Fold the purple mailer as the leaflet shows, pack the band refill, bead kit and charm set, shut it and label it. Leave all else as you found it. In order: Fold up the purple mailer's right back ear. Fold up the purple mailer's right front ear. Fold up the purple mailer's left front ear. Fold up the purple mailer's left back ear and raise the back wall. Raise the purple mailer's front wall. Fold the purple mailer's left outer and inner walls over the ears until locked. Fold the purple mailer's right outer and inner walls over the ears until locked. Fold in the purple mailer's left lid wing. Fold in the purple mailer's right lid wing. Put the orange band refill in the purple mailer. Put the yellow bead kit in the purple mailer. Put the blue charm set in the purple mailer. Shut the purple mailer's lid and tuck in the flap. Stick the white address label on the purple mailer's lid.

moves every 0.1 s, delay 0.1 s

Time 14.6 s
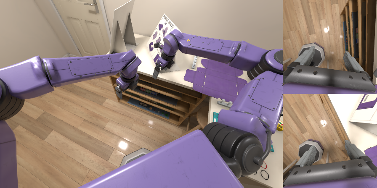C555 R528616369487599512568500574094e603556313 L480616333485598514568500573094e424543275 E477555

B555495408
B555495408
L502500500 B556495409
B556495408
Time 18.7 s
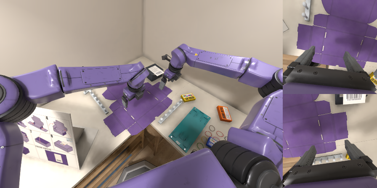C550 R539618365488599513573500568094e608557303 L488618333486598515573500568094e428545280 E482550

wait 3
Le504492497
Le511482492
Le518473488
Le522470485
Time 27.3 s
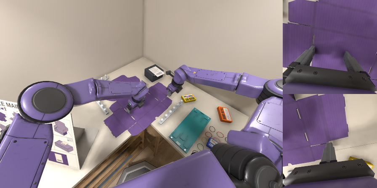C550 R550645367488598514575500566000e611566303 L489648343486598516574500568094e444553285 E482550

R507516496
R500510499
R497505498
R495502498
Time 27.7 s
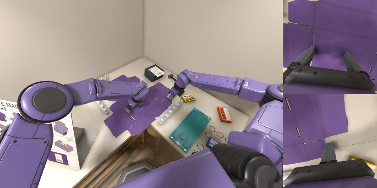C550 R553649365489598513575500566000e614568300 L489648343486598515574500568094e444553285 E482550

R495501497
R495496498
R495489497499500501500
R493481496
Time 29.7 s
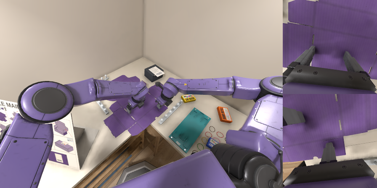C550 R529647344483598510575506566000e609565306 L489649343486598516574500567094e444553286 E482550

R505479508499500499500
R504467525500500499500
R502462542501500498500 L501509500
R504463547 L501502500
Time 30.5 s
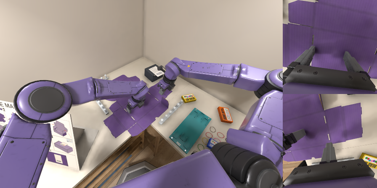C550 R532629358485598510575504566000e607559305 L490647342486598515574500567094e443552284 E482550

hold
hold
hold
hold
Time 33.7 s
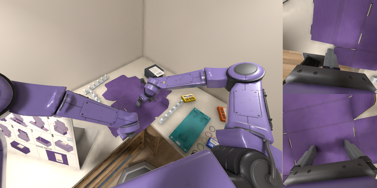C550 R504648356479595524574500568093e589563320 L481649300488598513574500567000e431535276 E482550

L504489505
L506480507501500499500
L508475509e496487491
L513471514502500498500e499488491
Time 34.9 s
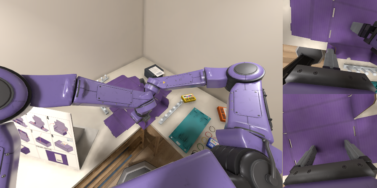C550 R503648356479595523573500568092e588562320 L500637317491598516574496567000e441538278 E482550

L516532516
L510531511501500498500
L505526507e502522510
L502517504e497515507
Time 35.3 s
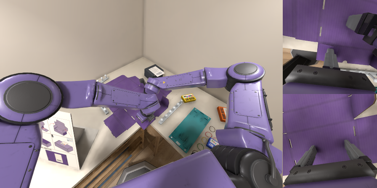C550 R503648356479595523573500568092e588562320 L504646320493598517574494567000e445544281 E482550

L500506501e496508504
R500513501 L503492492
R500514501 L506479480499500501500
R500515501 L510471462
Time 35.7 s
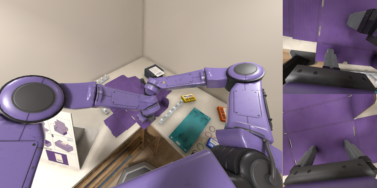C550 R503648356479595523573500568092e588563320 L505646319493598517573493567000e444547283 E482550

L509474452498500502500
L502496455497500503500
L493516467495500505500
L487518486
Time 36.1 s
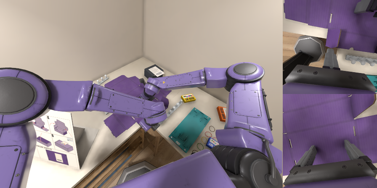C550 R503648356479595524573500568092e588563321 L507639305491598516574496567000e444539280 E482550

L486505501
L487486511497500499500
L487475515496500497500
L484471521495500496500
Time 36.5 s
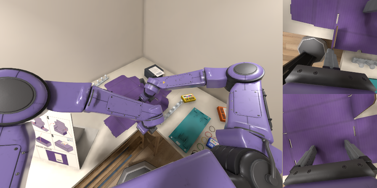C550 R503648356479595524573500568092e588563321 L503639304490599512574500567000e441539280 E482550

L479473527494500495500
L474479533493500494500e468499497
R499502503500500500500 L503507498501500501500e506501501
L511515489503500503500e518500501
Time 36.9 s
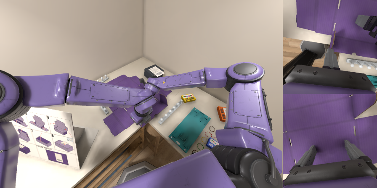C550 R503648356479595524574500568093e588563321 L498631311495600506574500567000e433538279 E482550

hold
hold
hold
hold
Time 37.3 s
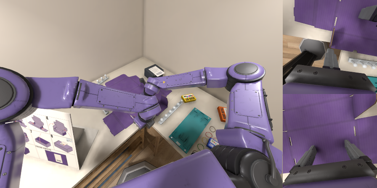C550 R503647356478595524574500568093e588562319 L502635306491599509574500567000e437538278 E482550

hold
hold
R500506500500501499500
R500510500500502498500
R500511500 L498502504501501501500
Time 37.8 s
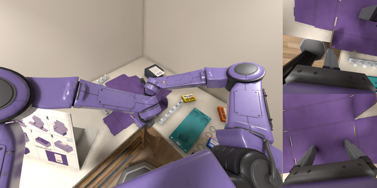C550 R503648356478595524574500568093e588562319 L502635306492599509574500567000e438538278 E482550

R500511500500502498500 L495502509501502501500
L489495518499502499500
L483486524496501496500
L476483531494500494500
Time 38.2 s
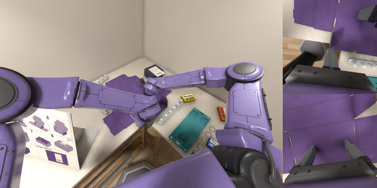C550 R503648356479595524574500567093e587562320 L500634309492599509575500566000e435538279 E482550

L472487534493500493500
L470495537493500494500
L471502537493500494500
L474509534493500495500
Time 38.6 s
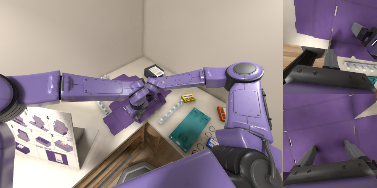C550 R503648356479595524575500567093e588562320 L493630317498600503575499566000e427540279 E482550

L477514529494500495500
L482516522
L487515516498500498500
L492511510
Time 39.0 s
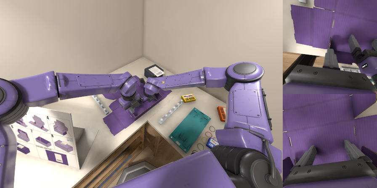C550 R503648356479595524575500567093e588562320 L485632326504600496575500566000e422547281 E482550

L495506507
R500510501 L491497511
R501509501 L484489517
R504508501 L473490519504499503500
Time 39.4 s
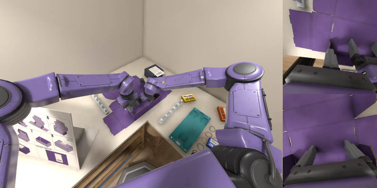C550 R503648356479595524575500567093e587562320 L484634329505600495575500566000e422548281 E482550

R508507501 L468497515507500506500
R516506501 L466504509510500508500
R525506501 L468506507510500509500
R531506501 L471506506509500508500
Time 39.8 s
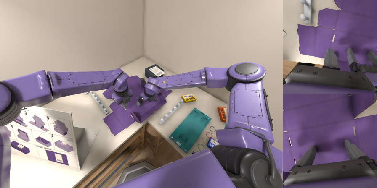C550 R505648356479595524575500566094e590562319 L474632333500600501575499566000e419546278 E482550

R532507501 L475505506508500508500
R527506500 L480504505506500506500e498491495
R521507500 L484504504505500505500e500492496
L490502503
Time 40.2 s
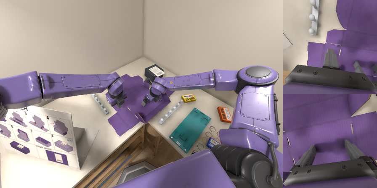C550 R513648356479595524575500566094e597563315 L465633335491599511575500566000e417543276 E482550

hold
hold
hold
hold
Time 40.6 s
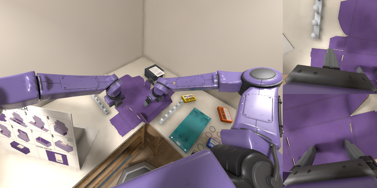C550 R516648356479595524575500566094e599563314 L462634335489598513575500566000e416541275 E482550

hold
hold
L502501502
hold
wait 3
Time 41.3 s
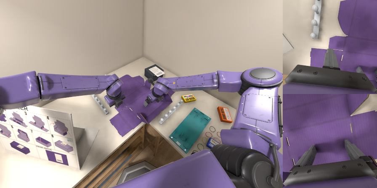C550 R516648356479595524575500566094e599563314 L463634336489598513575500566000e417542275 E482550

Le505495499
R503506501 Le514487497
Le523479495
R503506501500500498500 L501501501e528477494
Le531477493
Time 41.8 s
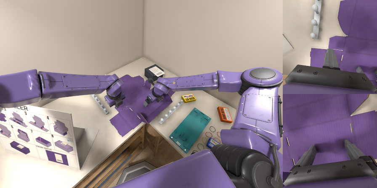C550 R516648356479595524575500566094e599563314 L463634336489598513575500566000e420538275 E482550

Le526483494
hold
hold
hold
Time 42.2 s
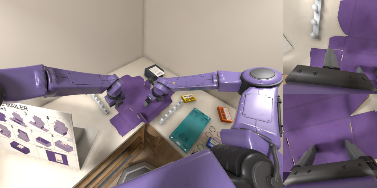C550 R516648356479595524575500566094e599563314 L463634336489598513575500566000e429532273 E482550

hold
R502508501 L488511500500498500500
R500510500 L477522500499496500500
L474531501
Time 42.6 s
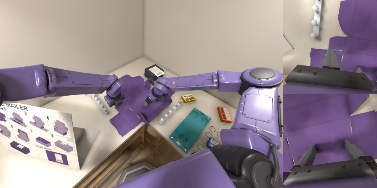C550 R515648356479595524575500566094e598563314 L461635336489598513575500566000e429532273 E482550

R500511500 L480533503
L490529504
L497523503
L500517503
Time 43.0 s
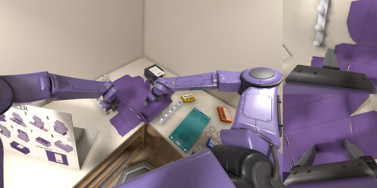C550 R515648356479595524575500566094e598563314 L455646336488599512573500568000e426538277 E482550

L501513503
L502509504
L503505505
L504502505
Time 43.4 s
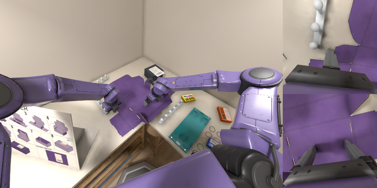C550 R515648356479595524575500566093e598563315 L455649337488599512573500568000e426540278 E482550

L505501506
L505496506
L504489506501500500500
L504481506501500499500e502488494
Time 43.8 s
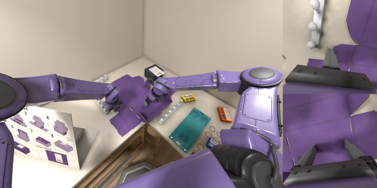C550 R515648356480595524575500566093e598563314 L456649338488599512573501568000e427541278 E482550

L507475509
L513472514501500498500
L519471519502500498500
L526475525
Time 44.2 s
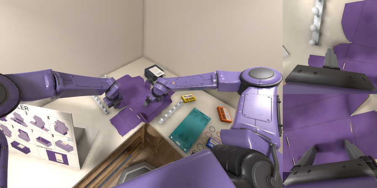C550 R516648357480595524575499566093e598563315 L459639341489599513573500569000e429537277 E482550

L531481530502500498500
L535493534502500498500
R500511501 L534502534502500498500
L531512531502500498500
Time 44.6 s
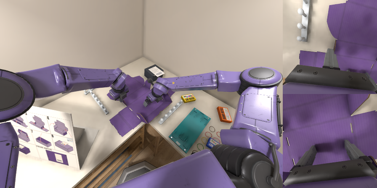C550 R515648356479595524575500566093e598563315 L468634349490598514573497568000e433539278 E482550

L527521527502500498500
L521528522
L515532517502500498500
L509531511e505527509
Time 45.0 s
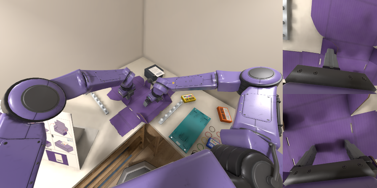C550 R515648356480595524575500566093e598563315 L477642358492598516573495568000e442552285 E482550

L505527507e500523507
L502518504e498515504
L498507504501500500500e499505502
L488493509504500504500
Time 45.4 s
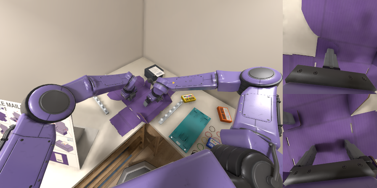C550 R515648357480595524575500566093e598563315 L479647359493598518573493568000e442556287 E482550

R500512501 L474479516507499509500
L455470522511499513500
L448471518510499513500
L454487507506499511500
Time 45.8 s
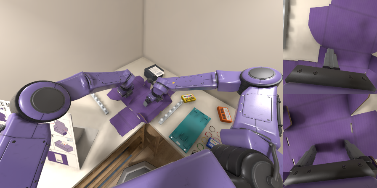C550 R515648356479595524575500566093e598563315 L470640363484595526573494568000e441552285 E482550

L468503494501499509500
L489510485498500506500
L506504481
L514492482500500502500
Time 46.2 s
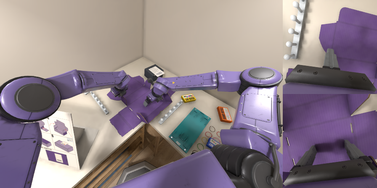C550 R515648356480595524575500566093e598563315 L460639361474593528573499568000e439547283 E482550

L517481484502500502500
L520478481503500503500
L524479478503500504500e510479487
L526483476504500504500e507483490
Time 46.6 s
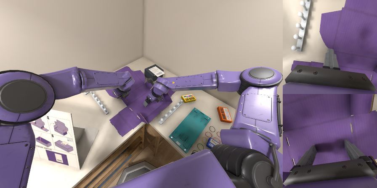C550 R515648356480595523575500566093e598563315 L465633355471591531573499569000e442540280 E482550

L529490473503500504500e507488492
L529497473503500504500e508493495
L528504474503500504500e509498498
L525509477502500503500e507504502
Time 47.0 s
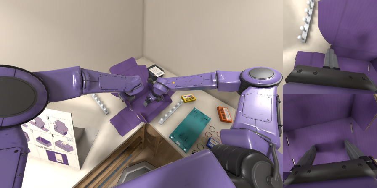C550 R515648356480595524575500566093e598563315 L474629347466587536573500569000e444535277 E482550

L521512481502500503500e505507504
L517514485502500502500e502511506
R500510501 L513514488e501512507
R500501501 L509511493501500501500e500510506
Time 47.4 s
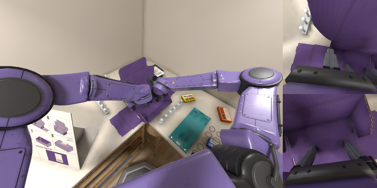C550 R515648356480595524575500566093e598563315 L481631340463584539573500569000e447536277 E482550

R500491501
R500489501
hold
L499503500
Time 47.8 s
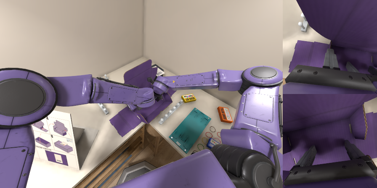C550 R515645356481595524575499566093e598562313 L483632338462584540573500569000e447538277 E482550

R500499500
hold
hold
R501488499499504501467
R503474497498509502500
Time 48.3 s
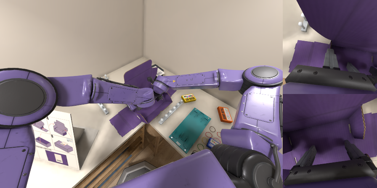C550 R515645356481595524575498566093e598562313 L483633338462584540573500569000e447538278 E482550

R506455495497516503500
R510447493495523504500
R516452496493530506500
R520465498492535507500
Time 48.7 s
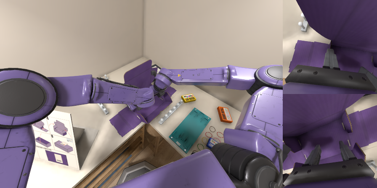C550 R518631354482595524586504551060e602559310 L483633338462584540573500569000e447538278 E482550

R523480502491538507500
R524488504491539507500
R524493506491539508500
R524495506491539508500
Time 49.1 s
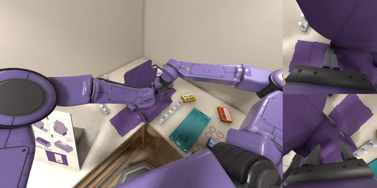C550 R526623355483596522599516503060e609559304 L483633338462584540573500569000e447538278 E482550

R524497507491539508500
R523499509492539507500
R521501511492539507500
R518503512492538507500
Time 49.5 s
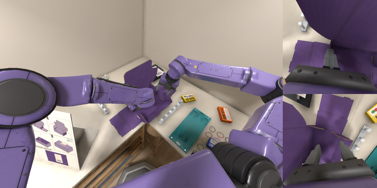C550 R533622357484597520590523464060e612561301 L483633338462584540573500569000e447538278 E482550

R515504512492533507500
R511504510494526505500
R506503507496516503500
hold
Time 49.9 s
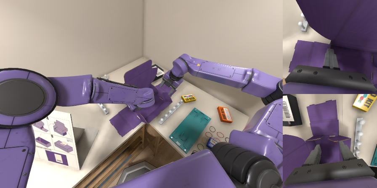C550 R538623360484597518569524432060e613563300 L483633338462584540573500569000e447538278 E482550

hold
R500500500
hold
hold
R500506501
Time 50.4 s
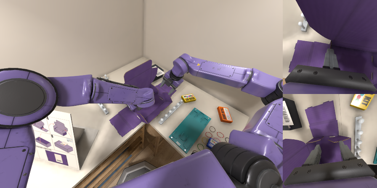C550 R539623361484597517566524429060e613563300 L483633338462584540573500569000e447538278 E482550

R500512502500501500500
R500515502
R499513502
R497509504
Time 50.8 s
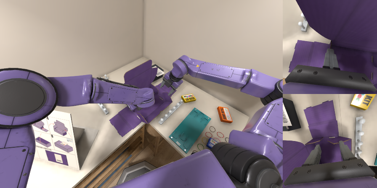C550 R539626361484597518566524428060e613564300 L483633338462584540573500569000e447538278 E482550

R494505506499500499500
R490503511497500497500
R486504515496500496500
R484507518496500496500
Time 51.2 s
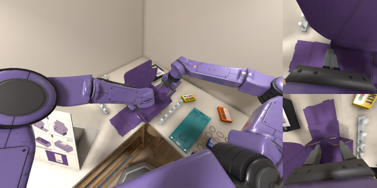C550 R537628363485597517566522428060e611563303 L482633338462584540573500569000e447538278 E482550

R483509519496500496500
R483511519497499497500
R485513518497499497500
R488514514496500497500
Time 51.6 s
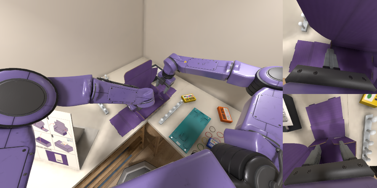C550 R532629369490599512567515427060e601559311 L483633338462584540573500569000e447538278 E482550

R492515511495500496500
R495516506493500494500
R498517502492500493500 L500501501
R500514500493500494500 L501495499
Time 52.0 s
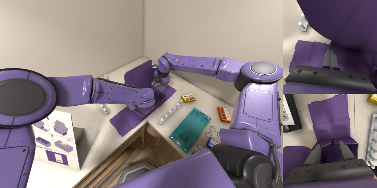C550 R529633373495600506567508427060e593558316 L483633338462584540573500569000e447538278 E482550

L500489495499500499500
R501511500 L489488485497500497500
L472493476494500495500
L458501468491500493500
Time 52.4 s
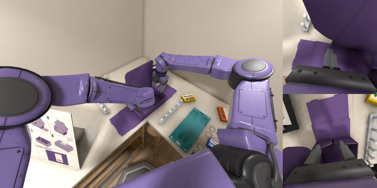C550 R528634373499600501568502426060e589558319 L482630337463584539573500569000e445536277 E482550

L450505465490500492500
L448508463490500491500e437490479
L449508464490500491500e438492475
L455507468491500492500
